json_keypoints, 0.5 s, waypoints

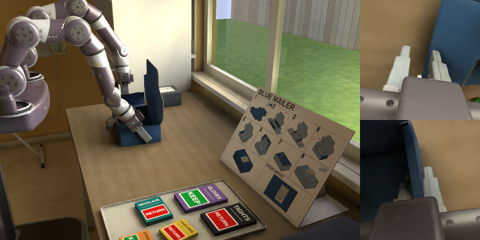R 515 -117 27, 56 1 -83, 4 -100 1, 14. L 472 201 84, 2 -25 -97, 4 -97 25, 30. Base. Camera 321 -1428 667, 23 89 -39, 97 -25 -1
{"right": {"points": [448.2, -119.1, 127.1, 514.3, -100.5, 27.3, 515.8, -134.3, 27.7]}, "left": {"points": [468.7, 230.8, 200.1, 472.6, 176.7, 90.2, 470.6, 225.1, 77.7]}, "base": [0.0, 0.0, 0.000]}

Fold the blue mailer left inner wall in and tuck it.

{"right": {"points": [446.7, -118.8, 119.9, 514.9, -102.0, 21.4, 516.0, -133.6, 21.8]}, "left": {"points": [473.6, 155.3, 208.5, 478.0, 84.6, 102.0, 474.4, 170.7, 81.5]}, "base": [0.2, 0.3, 0.000]}
